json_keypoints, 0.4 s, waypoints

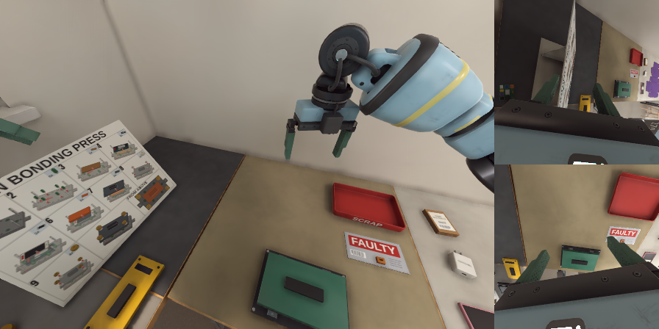R 520 -179 280, 0 0 -100, 0 -100 0, 110. L 555 474 322, 30 -55 -78, -43 -81 40, 65. Base. Head -3 41. Camera 190 -4 537, 75 -4 -66, -5 -100 0
{"right": {"points": [520.4, -178.6, 400.4, 520.5, -113.7, 280.4, 520.5, -243.7, 280.4]}, "left": {"points": [518.1, 539.8, 415.4, 536.6, 439.7, 339.1, 572.6, 508.4, 304.8]}, "base": [0.0, 0.0, 0.000], "head": [-0.050, 0.720]}

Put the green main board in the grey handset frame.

{"right": {"points": [520.8, -178.6, 401.0, 520.8, -113.6, 280.9, 520.9, -243.6, 281.0]}, "left": {"points": [502.2, 587.7, 381.8, 527.6, 481.2, 316.9, 557.9, 548.0, 274.4]}, "base": [-0.1, -0.1, 0.000], "head": [-0.038, 0.717]}
